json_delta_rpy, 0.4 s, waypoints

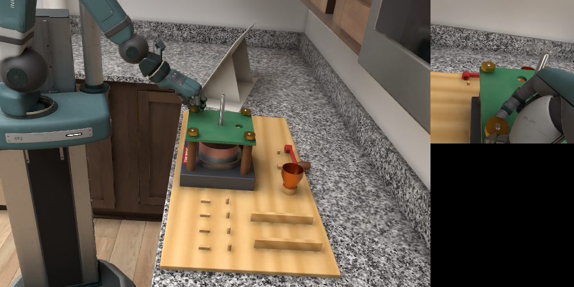R 132 435 1086, -32 38 -87, 72 69 4, 10, tips 13 31 123, 16 67 125, 6 46 62. Base. Camera 1142 135 1556, -82 30 -49, 31 95 8

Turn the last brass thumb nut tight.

{"arm": {"position": {"x": 2.5, "y": -1.1, "z": -0.1}, "rotation": {"roll": -0.3, "pitch": 0.1, "yaw": -1.3}, "grip": 0.16, "thumb": {"thumb_x": 0.4, "thumb_y": -4.5, "thumb_z": 0.1}, "index": {"index_x": -0.1, "index_y": 4.4, "index_z": 0.2}, "middle": {"middle_x": 0.1, "middle_y": -0.9, "middle_z": 0.9}}, "base": {"forward": -0.2, "left": 0.0, "turn_left": 0.0}}
